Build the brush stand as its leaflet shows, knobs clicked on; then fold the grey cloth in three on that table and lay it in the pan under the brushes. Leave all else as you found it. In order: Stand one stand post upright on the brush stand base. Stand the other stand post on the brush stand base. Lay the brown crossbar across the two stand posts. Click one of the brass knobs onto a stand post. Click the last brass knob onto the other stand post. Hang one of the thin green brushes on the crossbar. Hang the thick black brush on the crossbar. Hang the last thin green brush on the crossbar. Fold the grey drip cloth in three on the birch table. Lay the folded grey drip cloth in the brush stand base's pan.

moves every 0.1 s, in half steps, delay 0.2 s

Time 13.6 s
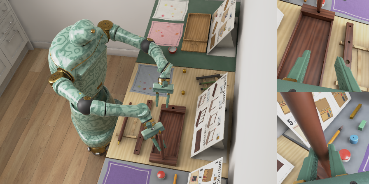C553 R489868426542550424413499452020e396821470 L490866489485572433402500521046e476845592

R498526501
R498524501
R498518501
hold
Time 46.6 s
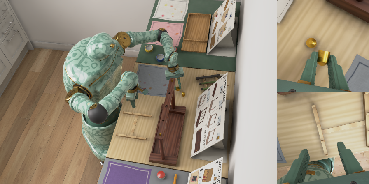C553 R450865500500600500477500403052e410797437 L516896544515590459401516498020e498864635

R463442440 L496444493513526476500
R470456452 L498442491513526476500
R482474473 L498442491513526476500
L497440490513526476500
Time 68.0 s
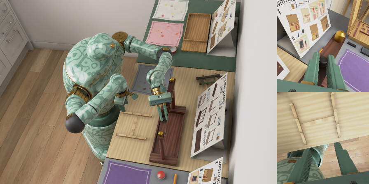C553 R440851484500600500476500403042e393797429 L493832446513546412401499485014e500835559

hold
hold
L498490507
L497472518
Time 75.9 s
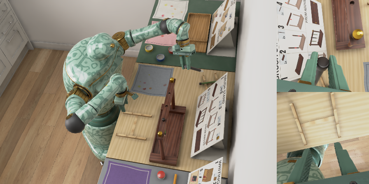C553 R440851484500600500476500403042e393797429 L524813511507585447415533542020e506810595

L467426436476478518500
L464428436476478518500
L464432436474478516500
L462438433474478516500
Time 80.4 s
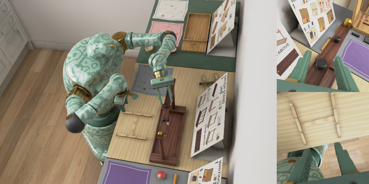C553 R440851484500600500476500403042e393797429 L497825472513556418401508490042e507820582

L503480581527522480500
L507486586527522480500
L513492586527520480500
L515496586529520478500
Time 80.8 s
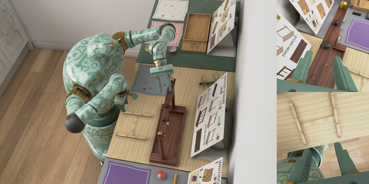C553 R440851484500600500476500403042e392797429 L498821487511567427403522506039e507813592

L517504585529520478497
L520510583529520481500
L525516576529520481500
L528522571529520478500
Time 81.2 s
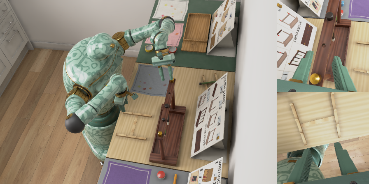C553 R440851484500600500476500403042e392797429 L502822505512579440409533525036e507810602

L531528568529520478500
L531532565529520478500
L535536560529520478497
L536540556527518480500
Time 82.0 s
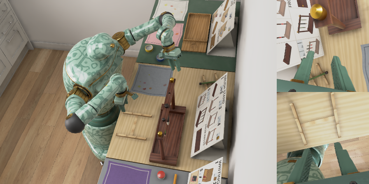C553 R440851484500600500476500403042e392797429 L517836530525591468434540564033e507814614

L541552539527518480500
L541552536527518480500
L542552535527518480500
L544556534527520480500
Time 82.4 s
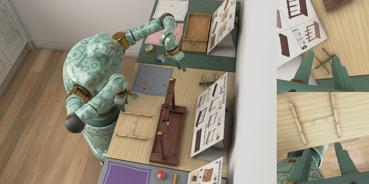C553 R440851484500600500476500403042e392797429 L526847538535592482450535579033e508820616

L544556534526520478500
L544556534526518478500
L544556534527518480500
L544558534527520480500
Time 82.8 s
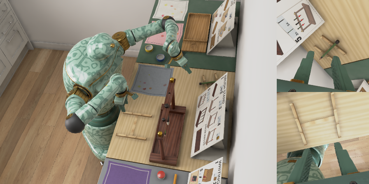C553 R440851484500600500476500403042e392797429 L535859545547588494467524591033e509828619

L544558534526520478500
L544558534526520478500
L541554530524518479500
L535544526520514483500
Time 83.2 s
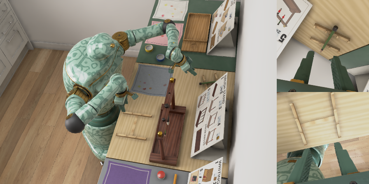C553 R440851484500600500476500403042e392797429 L545872552560580502484509598033e508838622

L523530518514508488500
L509512508506504495500
hold
hold
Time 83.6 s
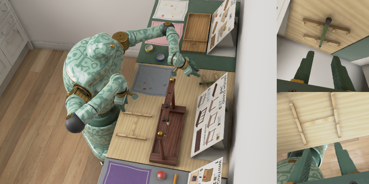C553 R440851484500600500476500403042e392797429 L550879555567574506492500600033e508843624

hold
L508544501
L518588500
L521608500
L516604500
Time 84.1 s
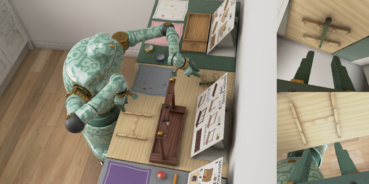C553 R440851484500600500476500403042e392797429 L551885555567574506492500600033e507848624

L506584500
L500562500
L497534500
hold
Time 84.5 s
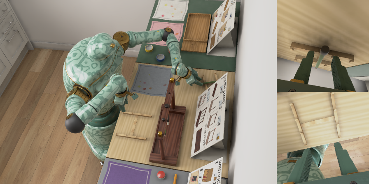C553 R440851484500600500476500403042e392797429 L554906555567574506492500600033e506856623

hold
L500500500500500500467
hold
hold
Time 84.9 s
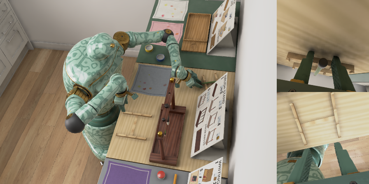C553 R440851484500600500476500403042e392797429 L554907555567574505492500600033e506857623

hold
hold
hold
R510484505499498490500 L497478500498498501500
R520468512497496481500 L495456497494496505500
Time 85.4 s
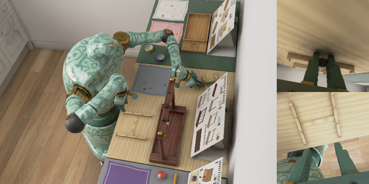C553 R440851484500600500476500403042e393797429 L554907555567574505492500600014e506857623

R527452516495494475500 L488430489488490513500e509462495
R534442521495494470500 L479418478481484521500e512452487
R536438522496494467500e502484512 L472408466477480525500
R536438522494494465500e506490510 L469404460478480527500
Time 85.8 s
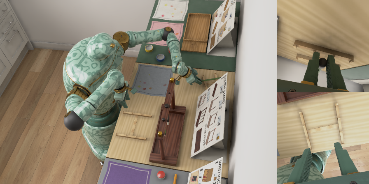C553 R446842487516599497480501402042e392793432 L552894553560580503485507599014e507850623

R538438523494494465500 L472400458478480527500
R538436523496494467500 L471398456478480527500
R536434522496494467500e505486512 L473394455477480525500
R535436523494494465500e512490511 L473396455477480525500
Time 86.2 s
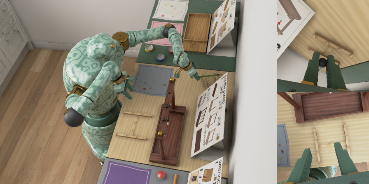C553 R455827493543590495485501401042e392790435 L545871543542591496465519592014e510838616

R536436522494494465500e509488514 L474398454477480525500
R535436523494494468500 L474398454477482525500
R530444520495496473500 L473396452477482525500
R521458516496496477500e506494508 L471398454477480525500
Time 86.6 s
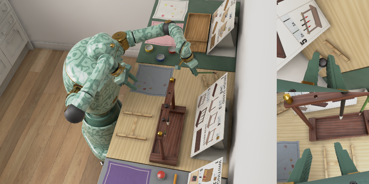C553 R463814497562578494490500401042e394786438 L540850534526596486448526582014e510825608

R512476508e508502501 L473400452478480524500
R504492502500498494500 L473402452478482524500
R500498500 L472404451477482525500
L469406450477480525500
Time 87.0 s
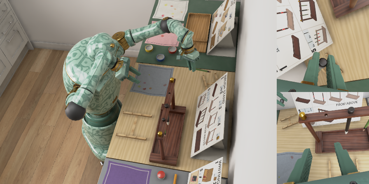C553 R465810499569573494491500400042e395786439 L535832525513596475434527570014e507812599

L467410452478480524500
L466412450478480524500
L463416450477480525500
L460420450475480523500
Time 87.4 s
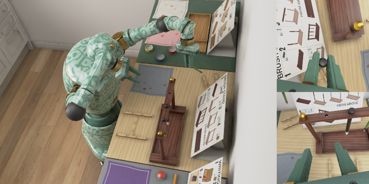C553 R465809499569572494491500400042e395786439 L528810513499591459418523553014e502801590

L456426448475480523500e485486460
L452432446478480524500e485496460
L448440444479480525500e487500463
L442446444477480525500e495502475
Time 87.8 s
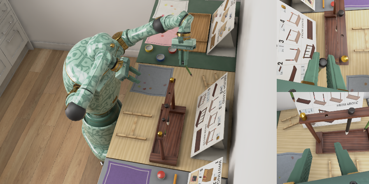C553 R465810499569572494491500400042e395786439 L520796503492583445409516539014e497797581

L434456443477480525500e501508492
L430470444478482524500e506510500
L441492458481486518500e515514511
L461510475488492510500
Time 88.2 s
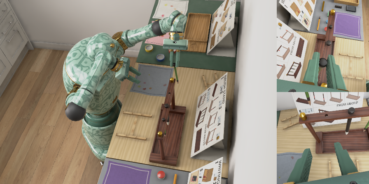C553 R465810499569572494491500400042e395786439 L506787491487572431403504523014e497798578

L481512490494496505500
L495506497
hold
L498500501
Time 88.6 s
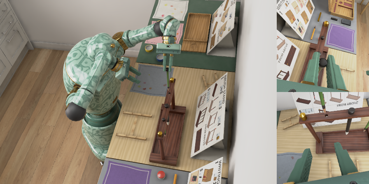C553 R465810499569572494491500400042e395786439 L501789487486567427402500519014e499800580

hold
L500508500
L502516499
L503524497
L503532497502500499500
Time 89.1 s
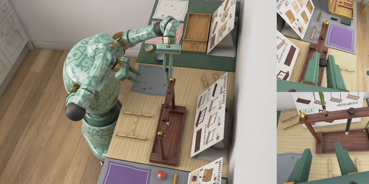C553 R465809499569572494491500400042e395786439 L501790487486567427402500519014e500802580

L502540499
L500548500
L500564500
L500578500
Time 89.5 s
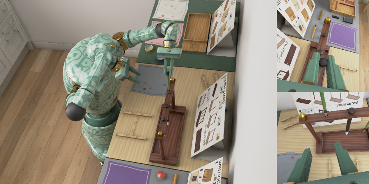C553 R465810499569572494491500400042e395786439 L502798486487567427402501519014e503807582

L500590500
L500596500
L501600502
L501594502
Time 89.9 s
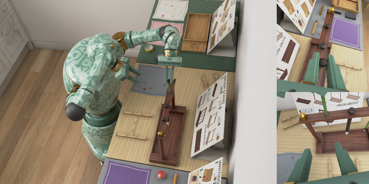C553 R465810499569572494491500400042e395786439 L502818486487567427402501519014e508820587

L500568500
L498538501
L498514501
L498504501
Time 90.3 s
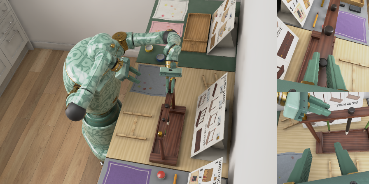C553 R465810499569572494491500400042e395786439 L502832486486567427402501519014e511830590

hold
hold
R500510503504508502500 L500500500502500499522
R504520507507518502500 L498496501
R508530509510526505500 L499480508
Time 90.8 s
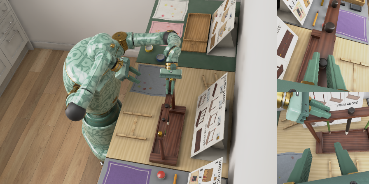C553 R465810499569572494491501400042e395786439 L502833486486567427402501519014e511830590

R507536512512532505500 L501462523
R507538515515534506500 L508450553507504496500
R507540515514534507500 L511452582518510493503
R507540515514534507500 L516468599521514490500
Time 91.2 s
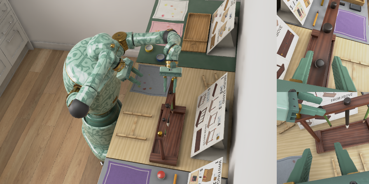C553 R467817501564575486471508405042e402784443 L502828490486568428402501520036e510825593

R506540513515534506500 L521492605522514489500
R506540513515534506500 L528526599525516489500
R507540515515534506500 L537554587527516488500
R509540514514534507500 L542576575527516488500
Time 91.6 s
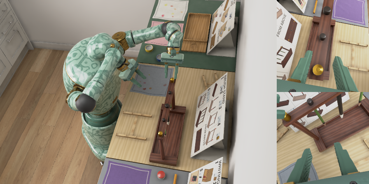C553 R469826504555581479445516418042e409784449 L508825512486580442405505530039e509820604

R507540515514532507500 L544584568525514489500
R507538515515532506500 L544586562525514489500
R506538513515534506500 L545586559524512491500
R506540513515534506500 L545588556524512491500
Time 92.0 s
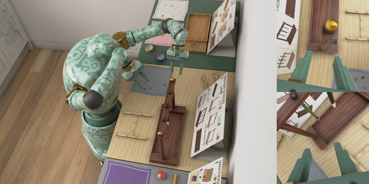C553 R471835507546585475426521436042e417786453 L517842527487590459409506541039e510826612

R506540516514534507497 L546588558521512490500
R506540516514534507500 L546586558521512490500
R506540516515532506500 L546584558521512490500
R506540516515532506500 L545584556522512489500
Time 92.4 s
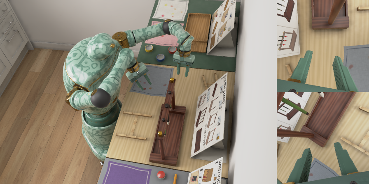C553 R472842509536589473413522457039e425790457 L525858537490595472413505549039e510833617

R506540516515534506500 L545584556522512489500
R507538518515534506500 L546582558521512490500
R507538518515534506500 L546580555519512489500
R506540516514534507500 L539570546518510490500
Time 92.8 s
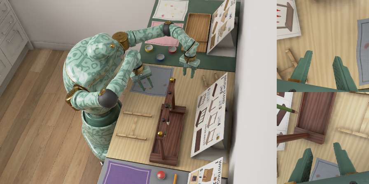C553 R474852513524594476403522486039e432796459 L537879551495599490419502559039e509841620

R506540516514534507500 L530554535515508493500
R507538518514534504500 L515528521
R507538518514532504500 L504508507
R507538518515532506500
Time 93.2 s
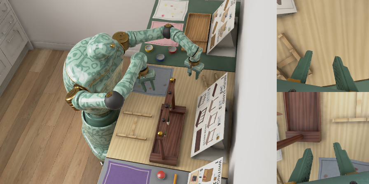C553 R475860516515597480402517509039e438804461 L543890559499600500423500564039e508846621

R507540518515534506500e520550496
R507540518515534506500e519550497
R507538518514534504500e517550499
R508538519515534506500
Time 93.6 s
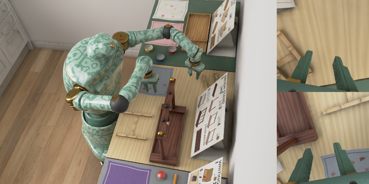C553 R477868520507599488407511535039e442814461 L543890559500600500423500564039e508846622

R508536519515532506500
R507530515511528504500
R505524512508522504500
R501514507
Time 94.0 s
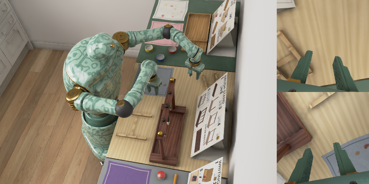C553 R479877524501600497419502559039e445823461 L543890559500600500423500563039e508846622

R500504503503504500500 L500498500
hold
hold
B500499501
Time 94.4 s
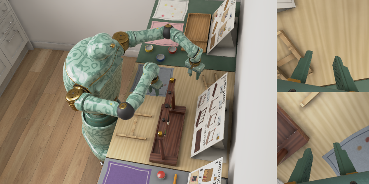C553 R479879525500600500423500563039e445826461 L543890559500600500423500563039e508846622

B496495508
B489487521
B481477536
B474467550
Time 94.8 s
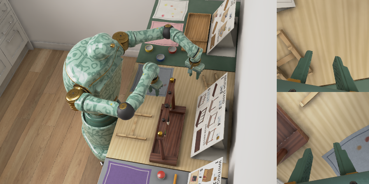C553 R479879526499600500422499562039e445826461 L542891561499600500422500562039e504846624

B470460561
B467456567
B465454569
B465455569
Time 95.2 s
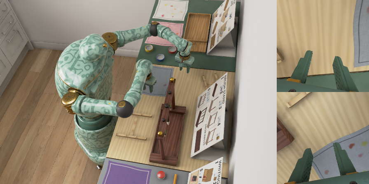C553 R466878534500600500413500549039e443826465 L523890578500600500413500549039e473846635

L497498500502500499500 B468458564
L500500500 B472463556
B477472543
B484481530
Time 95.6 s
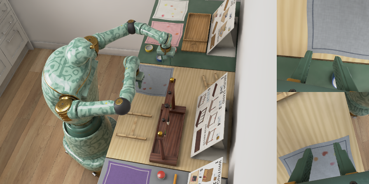C553 R448878542500600500405500531039e440826469 L496890596500600500405500532039e438846642

B492490515
hold
hold
hold
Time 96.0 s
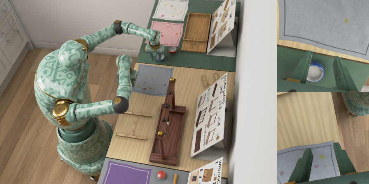C553 R442878543500600500403500524039e439826470 L485890601500600500403500524039e427846643

hold
hold
L500500500
hold
